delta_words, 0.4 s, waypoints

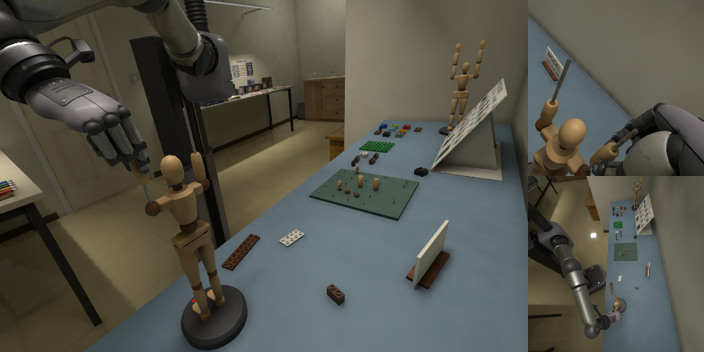R -173 92 288, 11 97 24, 87 2 -50, 5, tips 13 26 105, 13 50 105, 6 37 57, -9 35 50. Base. Camera 1143, -5 40 91, 99 12 0

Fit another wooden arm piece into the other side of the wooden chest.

R down 29 tipaway 0 close 5t500506499i501495499m500500500r500500500 B500500500
